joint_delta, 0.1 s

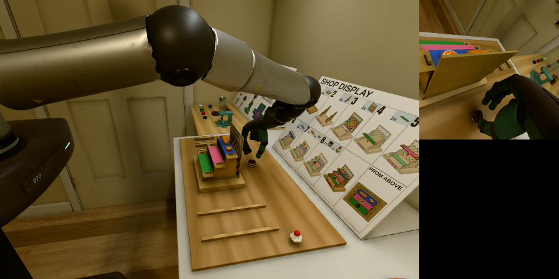R joints 8 81 51 42 -17 81 -109, 629 174 60, 0 0 -100, -57 82 0, 23, tips 15 28 125, 24 66 125, 6 65 125, -10 41 66, -22 39 59. Torso joints 669. Base. Camera 388 -365 392, 17 88 -45, 98 -19 0

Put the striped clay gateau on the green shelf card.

R501502499501500496500503t500497500i500503500m500504500r500500499l500500500 B500500500
